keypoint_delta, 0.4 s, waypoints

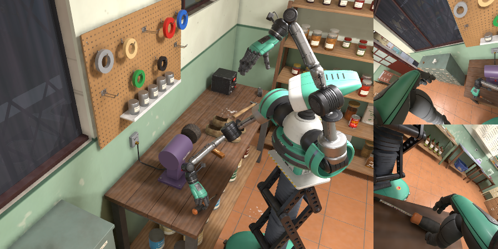R 102 1356 1184, -3 100 -4, 65 -1 -76, 54, tips 15 12 124, 23 81 125, 6 81 125, -10 40 66, -22 39 59. L 274 529 1141, 0 100 0, 95 0 31, 96, tips 15 12 123, 21 -106 124, 4 -106 125, -13 -107 122, -28 -104 102. Camera 1408, 1 57 82, 100 -2 0

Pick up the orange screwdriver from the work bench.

R493487501546502512483497489t500500501m500500500r500500501l500500500 L500500500
